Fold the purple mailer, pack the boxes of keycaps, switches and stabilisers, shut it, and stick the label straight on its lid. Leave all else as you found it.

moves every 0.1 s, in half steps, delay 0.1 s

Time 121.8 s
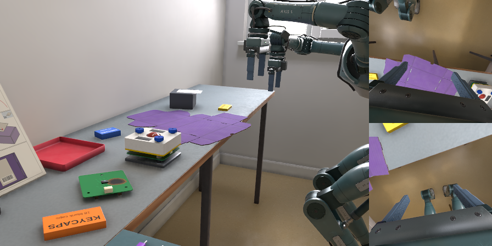C515 R602567632500600501547500588110e649521689 L562542540500600500454500411110e617495490

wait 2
L498502501502500501500
L495506503503502503500
L492512506505502505500
L489516509506504508500e504504495
L486518513510504509500e506504493
L484520514513506512500e507510490
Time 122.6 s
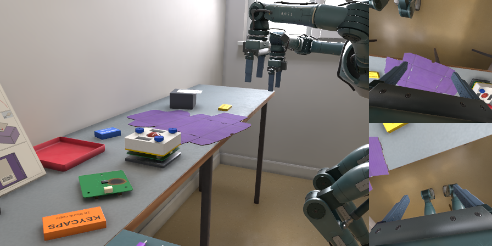C515 R602567632500600501547500589110e649521689 L560545542496600504452501412110e617496489

L479524517514506516500e508516488
L474524520515508519500e508518486
L471522521517508521500e508520486
L466520524520508524500e509524484
L461518527523510529500e509530482
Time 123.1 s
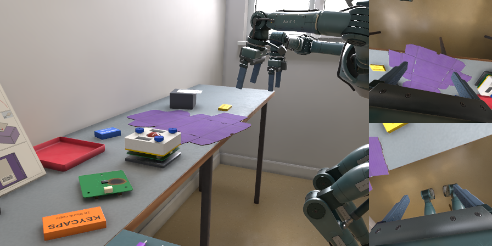C515 R602567632500600501547500589110e649521689 L554551547480596518446505416110e619501485

L458514532524512534500e509532482
L461508537525512536500e506536485
L462504546527514537500e504540487
L467496553529518539500e504542487
L472488563529520544500e504546487
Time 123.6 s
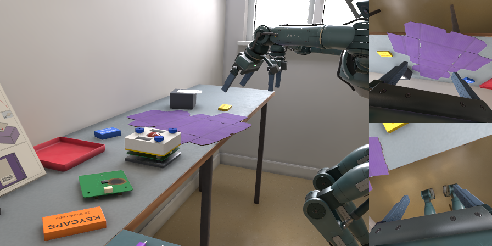C515 R602567632500600501547500589110e649521689 L543553557456580542435504424110e621510481

L481478569531522546500e500544492
L489466578534524549500e497546495
L496448580532526555500e495546496
L502426575532526565500e492540498
L508404567526526572500
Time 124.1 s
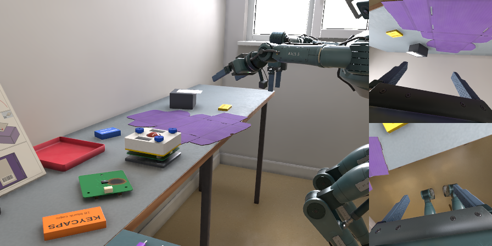C515 R602567632500600501547500588110e649521689 L539544576441540570421489440110e620522480

L517396552518524576500
L526396542512522576500
L539404538506524574500
L554414538503526571500
L568426538501530571500
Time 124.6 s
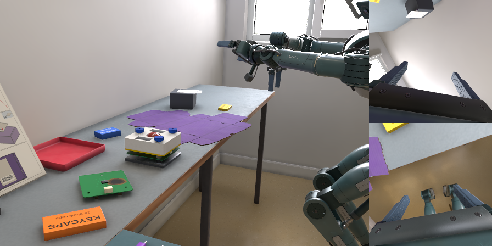C515 R602567632500600501547500588110e649521689 L546519589449492586432443454110e618527481

L580442539497534570500
Re501500498 L589462537493534569500e487504509
L596480535489534568500e485502508
L599496532486536567500e485502508
L594516526480536563500e488504507
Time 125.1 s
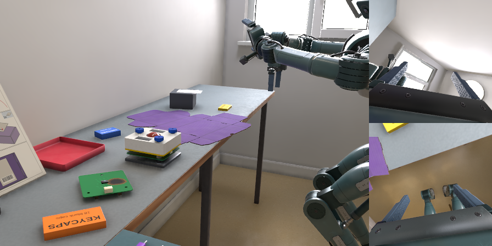C515 R602567632500600501547500589110e649522689 L569507600489477597469408475110e615529484

L588532520477534560500e487502511
L581546516473534559500e485502510
L568558509470532556500e485498510
L554566501468528553500e487496511
L541570495468526549500e487496509
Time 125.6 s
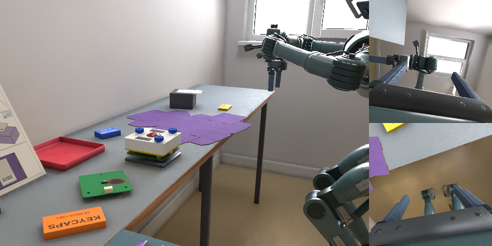C515 R602567632500600501547500589110e649522689 L590518604525505597517401501110e612529486

L527572491466522547500e487496511
L514570485465518544500e487492509
L503568482465516542500
L493562479466512538500
L486556477469510535500
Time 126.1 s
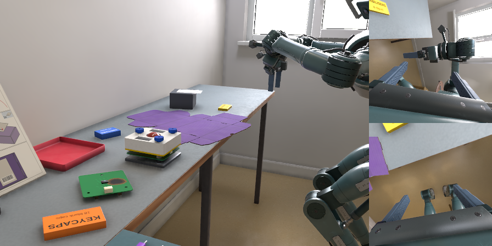C515 R602567632500600501547500589110e649521689 L595536601531545584556420522110e609528489

L482548474470508533500
L478542475473506530500e493490504
L475534477474502526500e493490504
L475528477477502525500e493492504
L477522479480500521500e493496504
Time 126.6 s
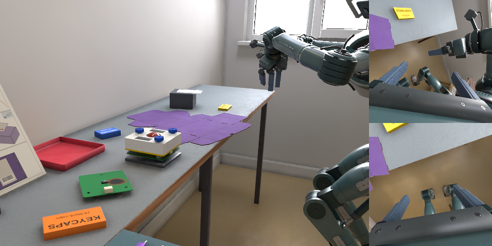C515 R602567632500600501547500589110e649522689 L589547595519572567576446536110e607526490

L480516484485500517500e495496503
L483512487488500513500e498496501
L486508490491500510500e499496504
L493506494495500505500e499498502
L497504497498500501500e499500502
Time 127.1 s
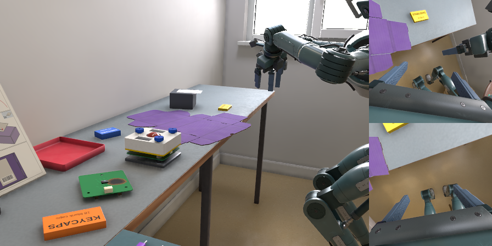C515 R602567632500600501547500589110e649521689 L584551591509581558582461542110e606525491

Le499500502
hold
hold
R500498500 L500498500
R500488500e500488500 L500488500e501486498
R500472500e500470500 L500470500e501470498
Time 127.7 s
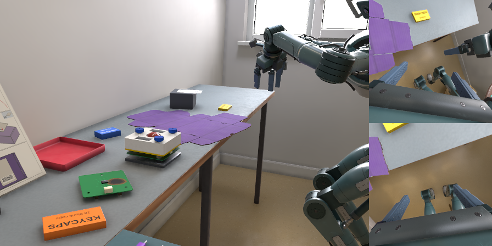C515 R602567632500600501547500589110e649521689 L584551591509581557582461542110e606525491

R500456500e500454500 L500456500e501454498
R500450500e500450500 L500450500e500450500
R500450500e500450500 L500450500e500450500
R500458500e500456500 L502458501e500456500
R500474500e500470500 L500474500e501470498
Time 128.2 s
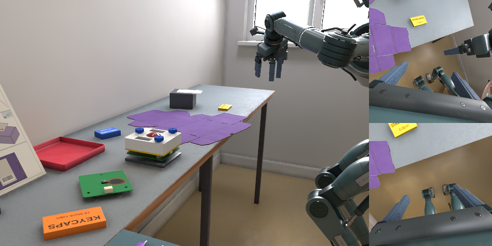C515 R602554632500600501547500588110e649508689 L584538591509581557582461542110e606512491

R500490500
hold
hold
hold
L502498501
hold
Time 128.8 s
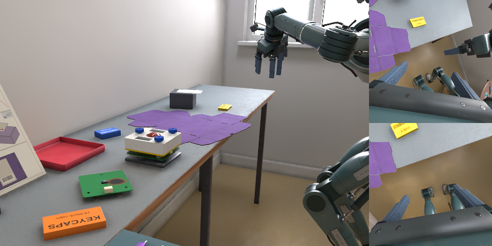C515 R602553632500600501547500588110e649507689 L584537591509581557582461542110e606511491

R500500500 B500502499
B500505498
B501508497
B501510496
B501512495
B502515494
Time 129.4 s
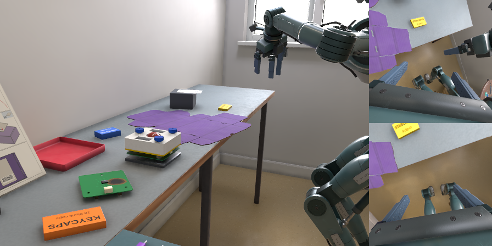C515 R601553630500600501547500588110e648507687 L582537589510581557582461541110e603511488

B502518493
B502521492
B502523491
B503525490
B503527489
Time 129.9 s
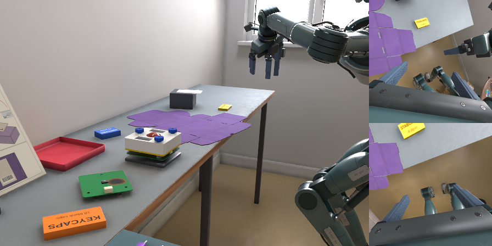C515 R597553624500600501550500587110e645507681 L577537584511581557583461539110e596511484

B503529488
B503531487
B504533487
B504535486
B504536486
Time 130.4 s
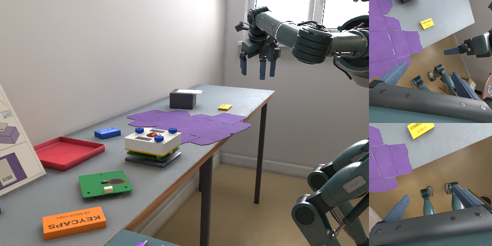C515 R589553616500600501553500585110e640507670 L568537577513581556585461536110e582511475

B504537485
B504538485
B504540484
B504540484
B505541483
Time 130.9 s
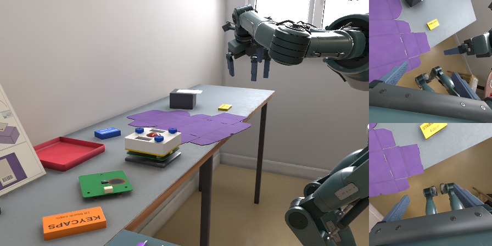C515 R578553605500600501558500581110e632507654 L555537567517581556587461530110e561511464

B505541483
L498500499 B505541483
B504542484
B504542484
B504541484
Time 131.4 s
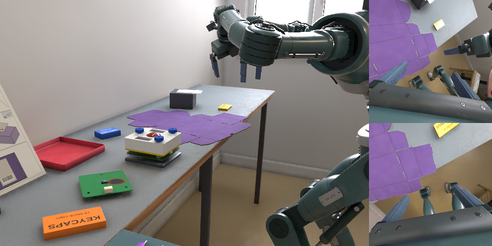C515 R567553594500600501563500577110e623507640 L541537557520581554589461525110e540511454

B505540483
B505540484
B505539484
B504538485
B504537485
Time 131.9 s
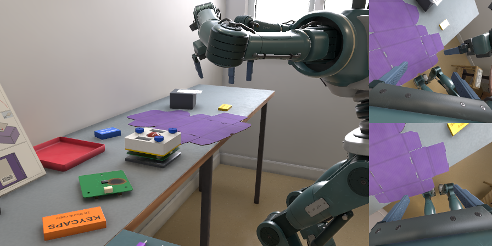C515 R555553585500600501568500574110e614507628 L527537550524581553590461520110e520511447

B504536486
B504534486
B503532487
B503530488
B503528489
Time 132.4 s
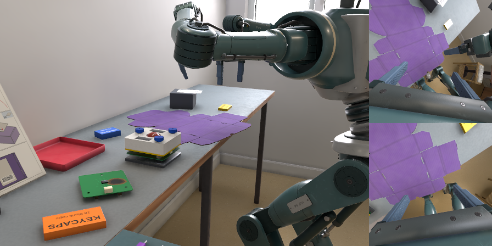C515 R544553577500600501571500570110e605507617 L514537544526581552591461515110e503511441

B503526489
B502524490
B502522491
B502519493
B502517493
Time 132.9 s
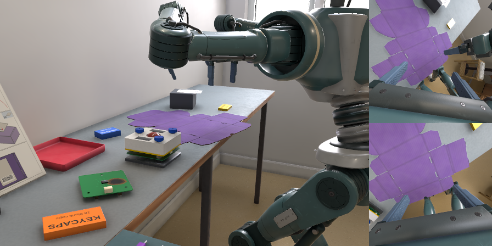C515 R537553572500600501574500567110e599507610 L506537539528581551591461512110e491511438

B501514494
B501512495
B501509497
B501506498
B500503499
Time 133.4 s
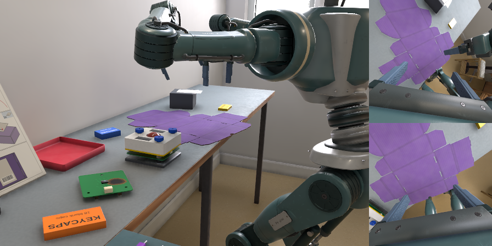C515 R532553569500600501575500566110e596507607 L501537538529581550592461510110e486511436

hold
hold
hold
R500500500500546500500 L512520508500500500460
R500500500500592500500 L523542513500500500460
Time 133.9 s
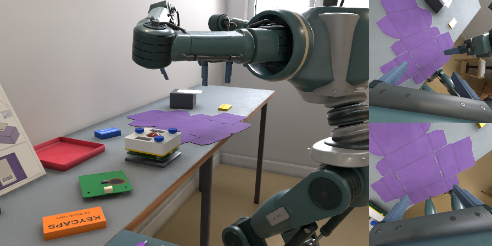C515 R532553569500600501575500566110e596507607 L501537537529581550592461510110e486511436

R500500500500612500500 L529552514500500500460
R502502499499608502460 L529550514
R516516488503578511460 L529550514
R529530479508544523460 L529550516500500500460
R539538473511526528465 L531550517500500500460
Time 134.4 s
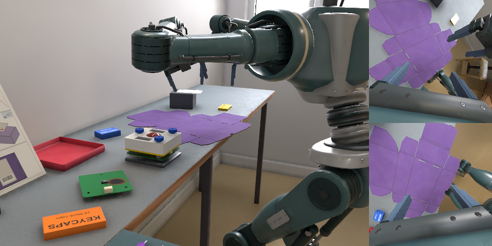C515 R534555568495600503599505486092e600507609 L508550541529581550592461510094e484514439

R539538473511522528500 L529550516500500500460
R539538471511520528500 L527552514500500500460
R539538471513520528500 L529550514500500500460
R539538473513522527500 L529550514500500500460
R536540475511522526500 L529550516500500500460
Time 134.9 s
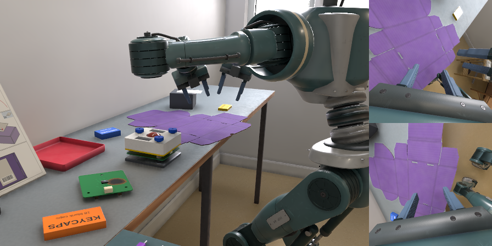C515 R545565560471594517589533470062e604511612 L516563546529581550592461510049e482519445

R532540476511522528500 L525550513500500500460
R526538480513520528500 L522548512500498500465
R517540484513520528500 L518548509e497512520
R508544488511522528500e461530470 L512550508e498514516
R501550490511522528500e449516461 L506552508
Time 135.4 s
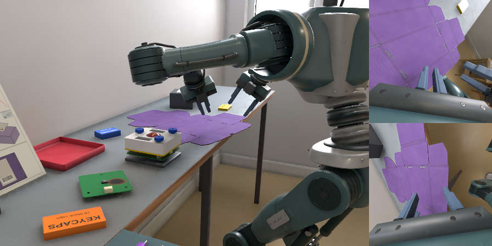C515 R552575555453582533571557459062e598520607 L522577549529581550592461510004e481524451

R496550493511520526500e444506455 L505554505
R497532497508512517500e463502469 L503534503
hold
R500500500
hold
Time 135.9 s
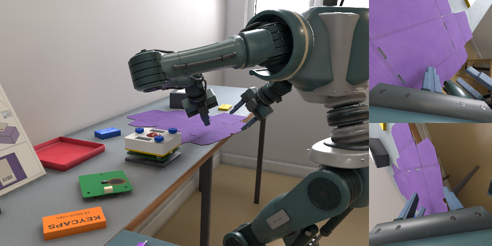C515 R552584554445572543556570456062e590521601 L523585550529581550592461510000e482527452

hold
hold
R506522493493500494500e496494499 L499518496
R507542490487500486500e495490496 L498536493
R485554508e500496500 L500536494
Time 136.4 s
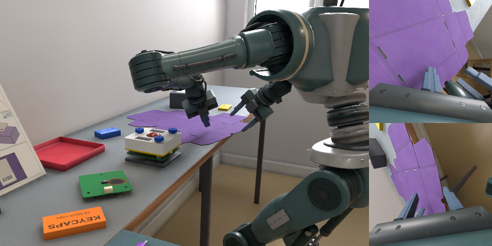C515 R552588553449576540560565453062e589520600 L523589549529581550592461510000e482528452

R462552531499500498500 L501520498
R467536530 L500510500
R484510514499500502460 L498500499501500498536
R498486501499500502460 L488478497501496488500
R501472496500500500460 L474456495503490476500
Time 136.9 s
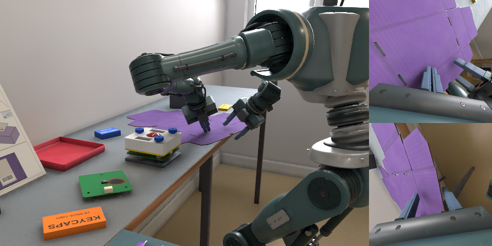C515 R547594558450577540560564452050e591520601 L522590549531580551590458511011e482528451

R501466498502500501460 L463450498505486468500
R498468501503500503460 L456460500505486466500
R494474507503500505500 L443472503505488466500
R492480506503500503500 L433478502505488466500
R493488504 L427480502505488466500
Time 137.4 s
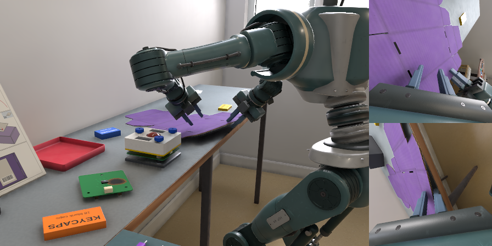C515 R546586558447574542558567454010e590516602 L509580548546566559572433518036e484525443

R495498503 L426480504505488466500
L426480504505486468500
R500504500 L426480504505486468500
L426480504505488466500
L426480504505488466500
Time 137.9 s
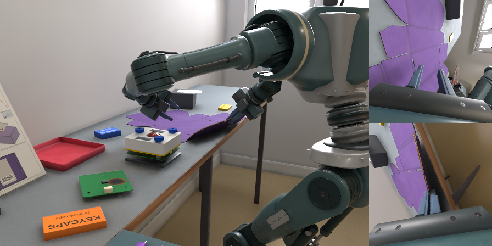C515 R545585558447573542558568455003e590515602 L489575549556548567547414522036e484528444

L426482504503486468500
L426482504505486468500
L424482504505488468500
L429484503504488470500
L456490502502492480500
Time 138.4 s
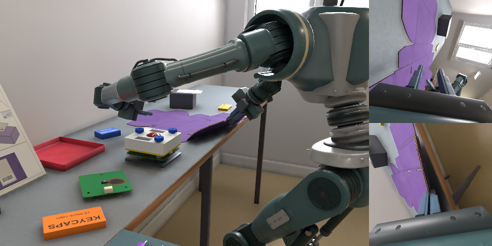C515 R545585558447573542558568454003e590515602 L470571550559528576518404522036e483533452

hold
hold
hold
R503488503483500495500 L500500500
R507470506467502491500
